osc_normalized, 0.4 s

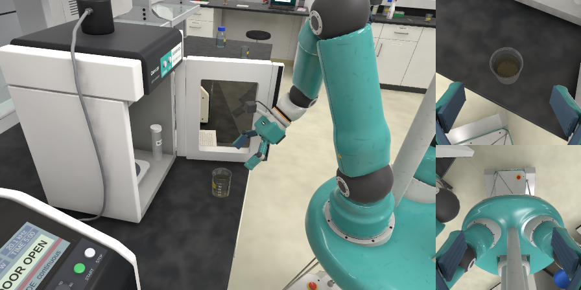R 304 11 1266, 0 0 -100, 0 -100 0, 96. L 344 300 970, 19 64 -74, 94 -34 -5, 96. Camera -169 746 1444, 68 -49 -54, -55 -83 5

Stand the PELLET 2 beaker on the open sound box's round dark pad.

[0.000, 0.000, 0.000, 0.000, 0.000, 0.000, -1.00, 0.008, -0.035, -0.160, 0.071, -0.083, 0.166, -1.00]
